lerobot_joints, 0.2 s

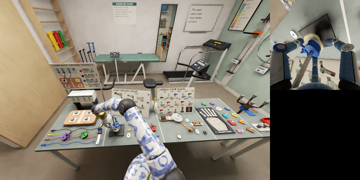R joints -21 65 32 70 -46 74 39, 504 268 90, -3 -37 -93, 91 38 -19, 70, tips 0 -44 147, 36 21 147, -38 22 146. Torso joints 574. Base. Camera 26 139 852, 78 -12 -61, -15 -99 0
{"j1.pos": -20.8, "j2.pos": 65.2, "j3.pos": 32.4, "j4.pos": 70.5, "j5.pos": -46.3, "j6.pos": 74.4, "j7.pos": 38.8, "grip.pos": 49, "thumb_x.pos": 0.0, "thumb_y.pos": -43.5, "thumb_z.pos": 146.5, "index_x.pos": 36.5, "index_y.pos": 21.3, "index_z.pos": 146.5, "middle_x.pos": -37.7, "middle_y.pos": 21.7, "middle_z.pos": 146.5, "t1.pos": 573.9, "forward.pos": 0.0, "left.pos": 0.0, "turn_left.pos": 0.0}

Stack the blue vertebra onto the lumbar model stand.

{"j1.pos": -21.3, "j2.pos": 64.0, "j3.pos": 32.9, "j4.pos": 69.3, "j5.pos": -45.3, "j6.pos": 76.3, "j7.pos": 38.1, "grip.pos": 49, "thumb_x.pos": 0.0, "thumb_y.pos": -43.7, "thumb_z.pos": 146.3, "index_x.pos": 37.2, "index_y.pos": 21.3, "index_z.pos": 146.5, "middle_x.pos": -38.0, "middle_y.pos": 21.7, "middle_z.pos": 146.9, "t1.pos": 574.0, "forward.pos": 0.1, "left.pos": -0.1, "turn_left.pos": 0.0}
